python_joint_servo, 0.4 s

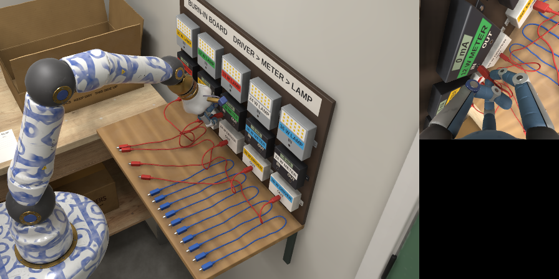R joints 18 14 29 105 -21 31 -158, 604 48 160, 55 1 -84, -84 0 -55, 16, tips 0 28 99, 8 5 143, -9 6 143. Torso joints 526. Base. Camera 25 -831 1053, 40 61 -68, 85 -53 2
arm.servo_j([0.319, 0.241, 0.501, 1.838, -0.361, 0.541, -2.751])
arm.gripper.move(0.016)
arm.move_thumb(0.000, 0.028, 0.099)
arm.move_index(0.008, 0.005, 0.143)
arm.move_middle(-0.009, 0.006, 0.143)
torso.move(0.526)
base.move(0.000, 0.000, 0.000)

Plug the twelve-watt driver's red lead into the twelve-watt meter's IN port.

arm.servo_j([0.306, 0.278, 0.493, 1.790, -0.382, 0.550, -2.744])
arm.gripper.move(0.004)
arm.move_index(-0.002, 0.000, 0.137)
arm.move_middle(0.001, 0.001, 0.138)
